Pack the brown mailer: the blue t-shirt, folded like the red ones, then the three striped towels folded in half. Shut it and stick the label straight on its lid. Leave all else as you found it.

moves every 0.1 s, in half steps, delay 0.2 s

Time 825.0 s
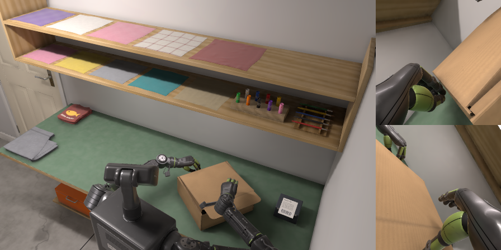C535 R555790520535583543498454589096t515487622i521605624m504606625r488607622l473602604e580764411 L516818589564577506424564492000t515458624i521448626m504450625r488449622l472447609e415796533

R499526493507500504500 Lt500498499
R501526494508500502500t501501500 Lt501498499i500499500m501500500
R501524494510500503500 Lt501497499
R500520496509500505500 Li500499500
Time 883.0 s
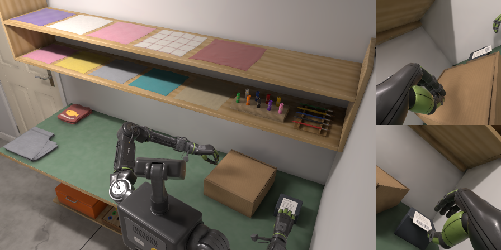C535 R617806497533561572526421555040t515520624i521574625m504575625r488575622l473577609e554815388 L539787578553585503415553495000t513459623i521450625m505450625r488449622l472447609e431725556

Rt500488502i501513502m500509501r500489496l501495499
Rt500477501i502524501m501520502r501473480l504476491
Rt500474498i502525498m502527500r502468460l506464473 Lt500499499
Rt500480497m502523499r502479454l505470459
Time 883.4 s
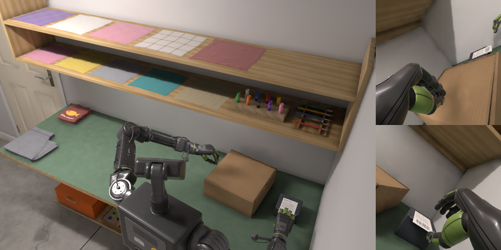C535 R617806497533561572526421556062t515508626i522588628m504583627r488563616l474569608e554815389 L539787578553585503415553495000t513459623i521450625m505450625r488449622l472447609e431725556

Ri501508497r501491468l502485461
Rr501498487
Rr500500497l500500491
Ri500504499m500500499r500500498l500501497
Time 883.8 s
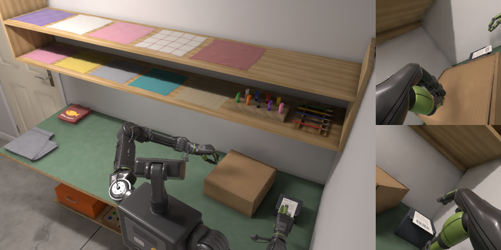C535 R617806497533561572526421556096t515489623i523601626m506606626r490540571l478538563e554815389 L539787578553585503415553495000t513459622i521450625m505450625r488449622l472447609e431725556

R498500499r500500498
R500502500t500503501i500501500m500497500r500500496
R502506501503500499500t500507502i500496501m500496501l501500499
R503508504504502497500t500502501i500497501m500496501
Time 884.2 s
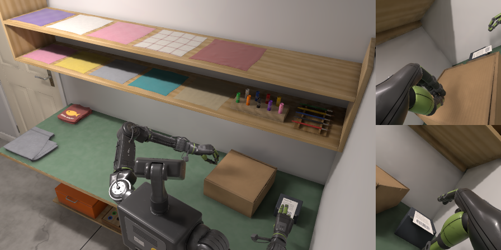C535 R617806497533562571526421556096t515489623i524604625m506605625r490540568l478539560e554815389 L539787578553585503415553495000t513459622i521450625m505450625r488449622l472447609e431725556

R504512505504502497500t500503501i500498500m500499500 Lt500498500
R503512506504500497500t500510502i500496501m500495500r500500498l500500499
R505512507504500497500t500503500i500499499m500498499r501500500l500500501
R505514507504502497500t500507499i500497499m500492499r500500501 Lt501498499
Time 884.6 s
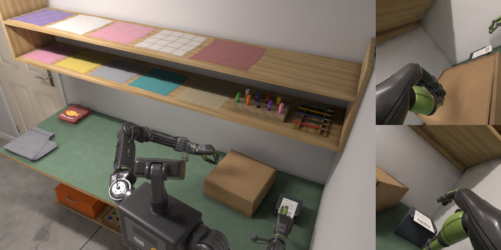C535 R618809498535559573526419553091t515494625i523600626m506601626r490540566l479539559e556814388 L539787578553585503415553495000t513459623i521450625m505450625r488449622l472447609e431725556

R505512507505502498500t500499499m500496500r500500501l500500501
R503512506505502498500t500505499i500492500m500495500
R505510507504502497500t500504500i500494500m500495500
R505510507504500497500t500508500i500494500m500495500
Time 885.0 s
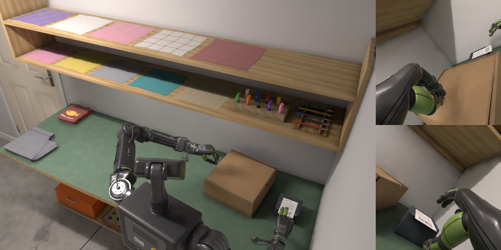C535 R620812500537556574525417550081t515499625i523595625m506595625r490540566l479539560e560811386 L539787578553585503415553495000t513459622i521450625m505450625r488449622l472447609e431725556

R504510509504500497500t500504500i500495500m500495500
R507510508504502497500t500504500i500494500m500491500
R506510510504502497500t500504500i500494500m500495500
R506510510504500497500t500508500i500495500m500491500
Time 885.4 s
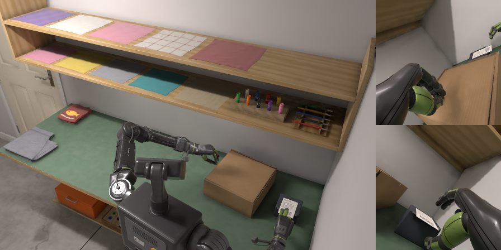C535 R621815502538553575524415547066t515506625i523587625m506588625r490540566l479539560e567807385 L539787578553585503415553495000t513459622i521450625m505450625r488449622l472447609e431725556

R506508510504500497500t500509500i500495500m500495500
R506508510504502497500i500491500m500491500
R505508512505502498500t500503500i500495500m500495500
R506506510t500507500i500492500m500495500
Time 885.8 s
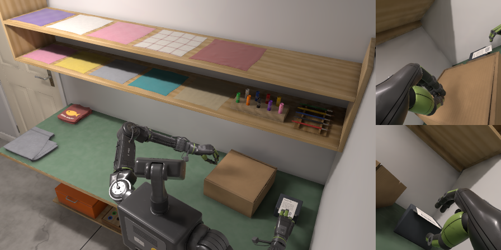C535 R623817505540550577523414545050t515515625i523580625m506579625r490540566l479539560e572804387 L539787578553585503415553495000t513459622i521450625m505450625r488449622l472447609e431725556

R506504510504500497500t500503500m500495500
R506504510t500504500
R505502507t500504500i500496500m500495500
R500500504503500499500t500504500
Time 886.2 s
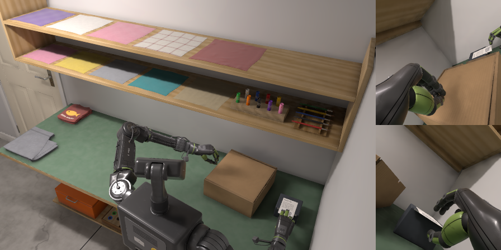C535 R624819508541548578522412542038t515519625i523573625m506572625r490540566l479539560e574803390 L539787578553585503415553495000t513459622i521450625m505450625r488449622l472447609e431725556

R497500501t500504499i500499500
Rt501513497i500494499m500494498r500500498l500500498
Rt500504499i500498499m500498499r500500499l500500499
Rt501510498i500495499m500495499r500500498l500500498
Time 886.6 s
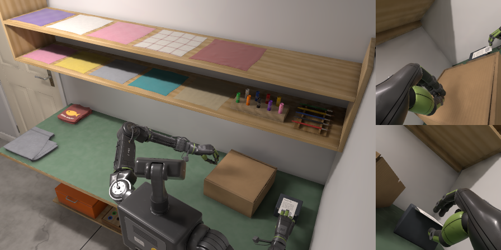C535 R625819508541547578521412541028t515526624i523569625m506568625r490540566l479539560e575803390 L539787578553585503415553495000t513459622i521450625m505450625r488449622l472447609e431725556

Rt499494502i500502501m501503502r500500501l501500501
R499498502m501503501
R503498504t499494502m500503501
R504498509t500498500
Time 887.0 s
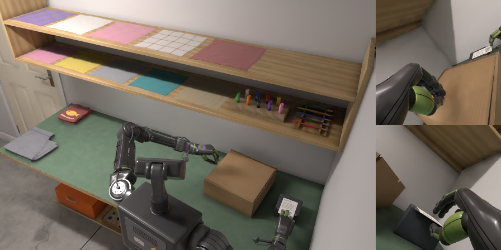C535 R625819509541547578521412541026t515527624i523568625m506568625r490540566l479539559e575803391 L539787578553585503415553495000t513459622i521450625m505450625r488449622l472447609e431725556

R507498513t500501500i500499500m500499500
R507500516
R510498519t500501500
R510498519t500501500i500499500m500499500
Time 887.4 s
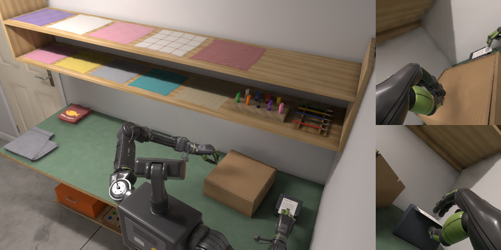C535 R626819512541547579521412541027t515526625i523568625m506568625r490540566l479539560e576803394 L539787578553585503415553495000t513459622i521450625m505450625r488449622l472447609e431725556

R507498516
R506498510
R502498505
hold
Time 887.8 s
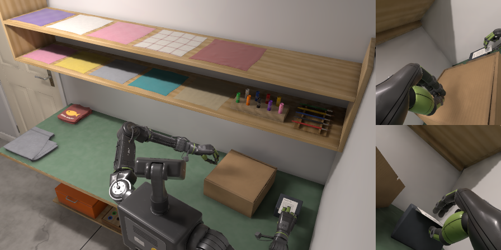C535 R629819515541547579521412541025t515527625i523567625m506567625r490540566l479539560e578803398 L539787578553585503415553495000t513459622i521450625m505450625r488449622l472447609e431725556

Lt501497500
Rt500504500i500496500m500496500
Rt500504499i500498499m500498499
Rt500503500i500497500m500497500
Rt500504499i500498500m500498500
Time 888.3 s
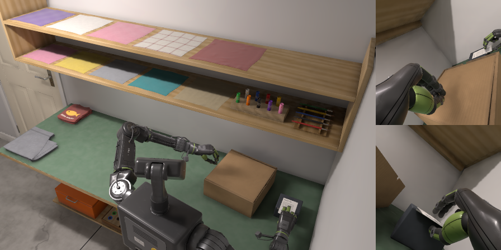C535 R629819516541547579521412541020t515529624i523564625m506565625r490540566l479539560e578804398 L539787578553585503415553495000t513458623i521450625m505450625r488449622l472447609e431725556

Rt500500501i500499500
Rt500504499i500499499m500498499
Rt500502500i500497500m500497500
Rt500503499i500498500m500498500
Rt500501501m500498501
Rt500502500m500499500 Lt500498499
Rt500507498i500498499m500497498r500500498l500500498
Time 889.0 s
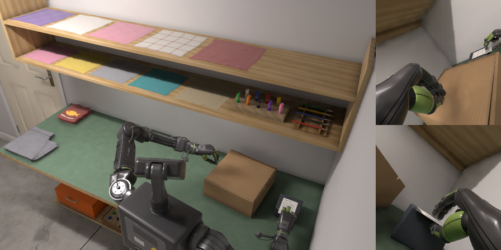C535 R629819516541547579521412541012t515534624i523561625m506561625r490540566l479539560e578804398 L539787578553585503415553495000t513458623i521450625m505450625r488449622l472447609e431725556

Rt500503500i500497501m500497500r499500500l499500500
Rr500500501l500500501
Ri500497500r500500501l500500501
Rt500503499i500498499m500498499l501500500
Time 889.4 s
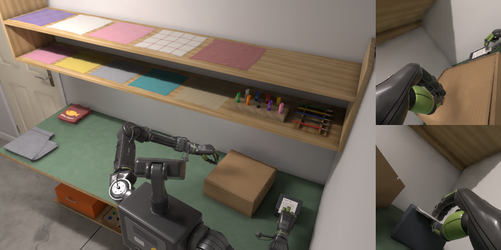C535 R629819516541547579521412541006t515537624i523559626m506558625r490540566l478539559e578804398 L539787578553585503415553495000t513458623i521450625m505450625r488449622l472447609e431725556

Rt500503500i500496500m500496500
Rt500504500i501496500m500495500
hold
Rt500501499i500499499m500499499
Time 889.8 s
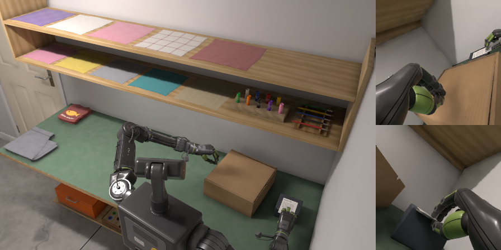C535 R629819516541547579521412541001t515539624i524555626m506555625r490540566l479539560e578804398 L539787578553585503415553495000t513458623i521450625m505450625r488449622l472447609e431725556

Rt501507497i499497499m499497498r500500499l500500499
Rt501512495i498495498m499495497r500500497l500500497
Rt501513495i498493498m499494497
Rr500500497
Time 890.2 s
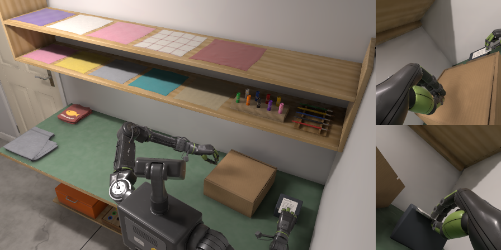C535 R629819516541547579521411541000t515541623i524554625m506554625r490540565l479539559e578804398 L539787578553585503415553495000t513458623i521450625m505450625r488449622l472447609e431725556

Rr500500497l501501498
Rt502511496m500494497l501501498
Ri499494497r500500497l501501498
Rr500500497l500500498
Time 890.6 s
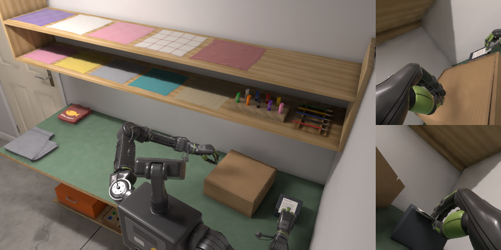C535 R629819516541546579521411541000t515541623i523554625m506554625r490540561l479540555e578803398 L539787578553585503415553495000t513458623i521450625m505450625r488449622l472447609e431725556

Rl500500498
hold
Rr500501498l500501498
hold
hold
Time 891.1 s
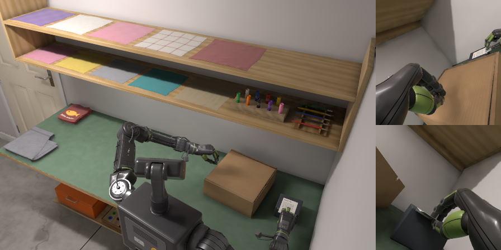C535 R629819516541546579521411541000t515542623i524554625m506554625r491541557l479541552e578803398 L539787578553585503415553495000t513458623i521450625m505450625r488449622l472447609e431725556

R498498499r499501499l500501499
hold
R500494500497500501500
R500492500r500502499
R500490500
R500490500
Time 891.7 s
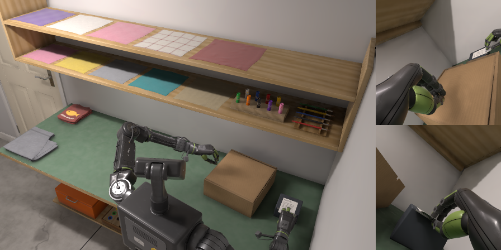C535 R629819516541548578522412542000t515542623i524554625m506554625r490541556l478542551e578804398 L539787578553585503415553495000t513458623i521450625m505450625r488449622l472447609e431725556

R498488499
R498488499497500501500t501509497m500494497
R498486499
R498488499
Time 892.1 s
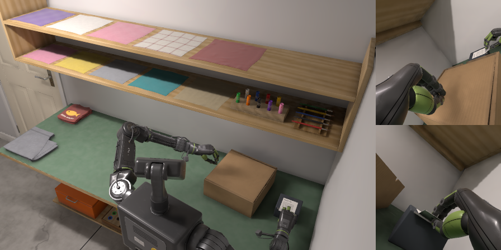C535 R629817516540548578522412543000t515542623i524554625m506554625r490543556l478542551e577804398 L539787578553585503415553495000t513458623i521450625m505450625r488449622l472447609e431725556

R497488501
R499488502499500502500
R498488499
R498490499
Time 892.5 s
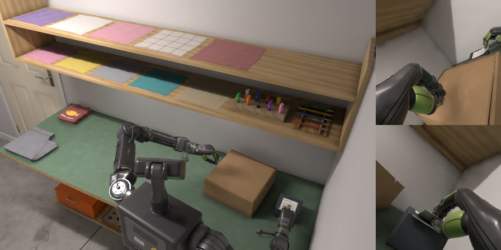C535 R629815516540549577522413544000t515543623i524554625m507554625r490543556l478542551e576805398 L539787578553585503415553495000t513458623i521450625m505450625r488449622l472447609e431725556

hold
R497494501
hold
hold
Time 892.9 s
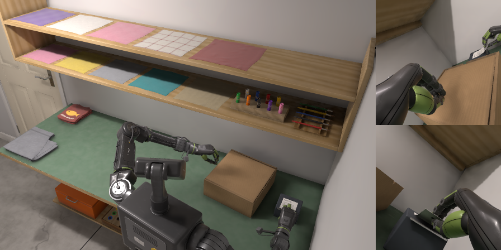C535 R629814516540550577523413544000t515543623i524554625m507554625r490543556l478542551e575806399 L539787578553585503415553495000t513458623i521450625m505450625r488449622l472447609e431725556

hold
hold
R498494499
R500490500498500499500
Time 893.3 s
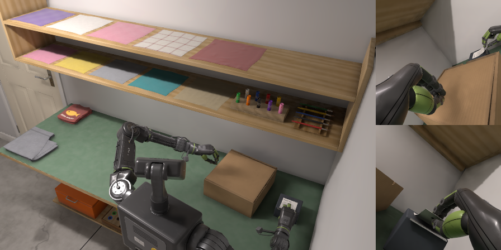C535 R629814517540550577523413544000t515543623i524554625m507554625r490543556l478542551e575806399 L539787578553585503415553495000t513458623i521450625m505450625r488449622l472447609e431725556

R501486503
R501480503
R500476504499500502500
R502474505
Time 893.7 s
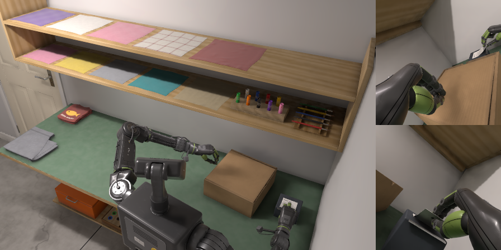C535 R629812517540550577523414545000t516543623i524554625m507554625r490543556l478542551e574807400 L539787578553585503415553495000t513458623i521450625m505450625r488449622l472447609e431725556

R501472507e467530534
R502470505498500499500e462532540
R498474503497500501500e468524537
R502474501497502501500
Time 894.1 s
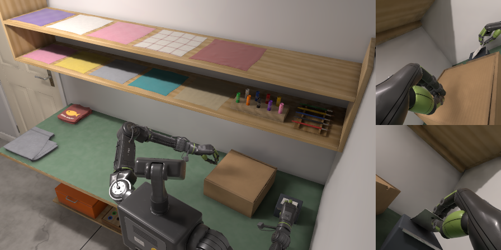C535 R630807519539551576524414545000t516543623i524554625m507554625r490543556l478542551e567813407 L539787578553585503415553495000t513458623i521450625m505450625r488449622l472447609e431725556

R502474501
R501472503
R499472502i498493498m499493497
R497474501500502500500
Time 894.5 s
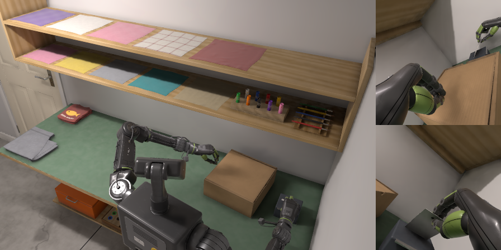C535 R631802519540553575524415547000t516543623i524554625m507554625r490543556l478542551e564816412 L539787578553585503415553495000t513458623i521450625m505450625r488449622l472447609e431725556

R497474501
R496472503
R496472503
R495474502500502500500
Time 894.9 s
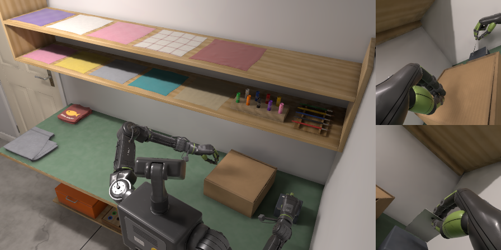C535 R630796520540553575525415547000t515542623i523553625m507553625r490543556l478542551e562817416 L539787578553585503415553495000t513458623i521450625m505450625r488449622l472447609e431725556

R495474502
R494474503
R492472502
R492472502
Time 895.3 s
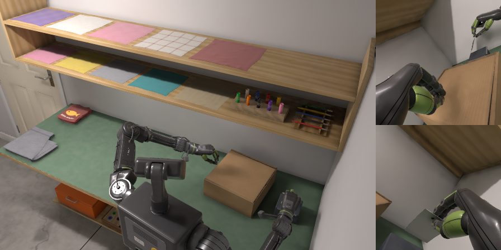C535 R629791521540553575525415547000t515542623i523553625m507553625r490543556l478542551e561817421 L539787578553585503415553495000t513458623i521450625m505450625r488449622l472447609e431725556

R492474502500502500500 Lt501497499
R492474502e491502529
R492476502
R492480502
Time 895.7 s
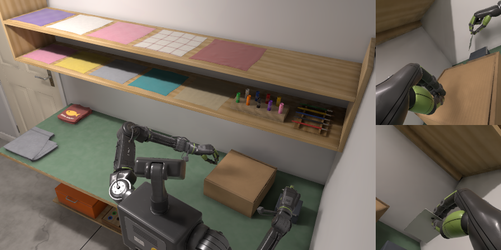C535 R628786522541553574525415547000t515542623i523553625m507553625r490543556l478542551e560818425 L539787578553585503415553495000t513458623i521450625m505450625r488449622l472447609e431725556

R495484502
R497490501
R498494499
hold
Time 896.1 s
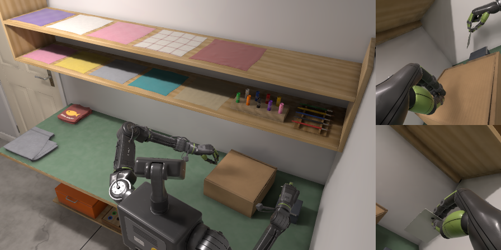C535 R627782523541553574525415547000t515542623i523553625m507553625r490543556l478542551e559817428 L539787578553585503415553495000t513458623i521450625m505450625r488449622l472447609e431725556

hold
R493498501
R487498507500502500500
R477496517e486504517
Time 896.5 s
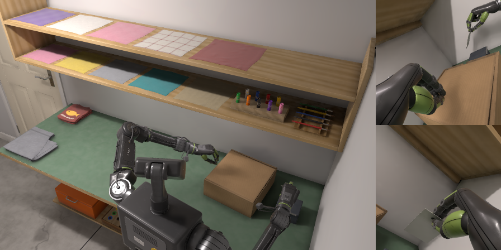C535 R626782523541553574525415547000t515542623i523553625m507553625r490543556l478542551e559817428 L539787578553585503415553495000t513458623i521450625m505450625r488449622l472447609e431725556

R468494525500502500500e490502515
R461494533e490502515
R456494537500502500500e488502518
R454494538e485502519
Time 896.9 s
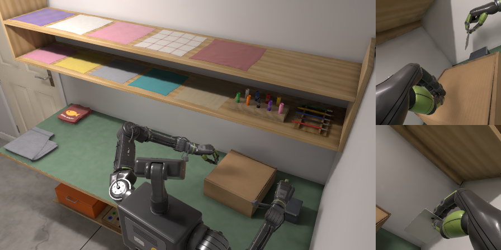C535 R620782528542553574526415546000t515542623i523553625m507553625r490543556l478542551e556818431 L539787578553585503415553495000t513458623i521450625m505450625r488449622l472447609e431725556

R454496538502502501500e484502521
R454496538e486500522
R456496537500502500500e486500522 Lt501498499
R456498537501504498500e487498523
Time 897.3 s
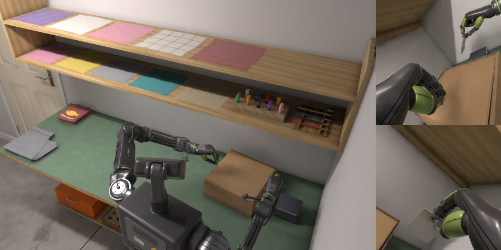C535 R610781537542553573527415546000t515542623i523553625m507553625r490543556l478542551e552819436 L539787578553585503415553495000t513458623i521450625m505450625r488449622l472447609e431725556

R456500537e488498521
R456500537e490496522
R455500539e491494525
R455502539500502500500e491494525
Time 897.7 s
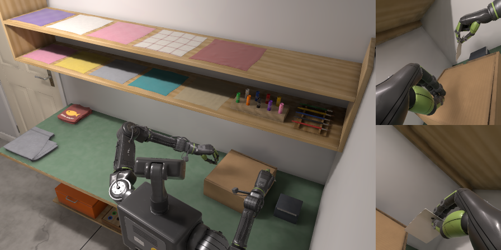C535 R600781546544553573527415545000t515542623i523553625m507553625r490543556l478542551e549818440 L539787578553585503415553495000t513459622i521450625m505450625r488449622l472447609e431725556

R455502539e493494526
R458502538e494492524
R458504538e495490525
R458504538500502500500e495490525
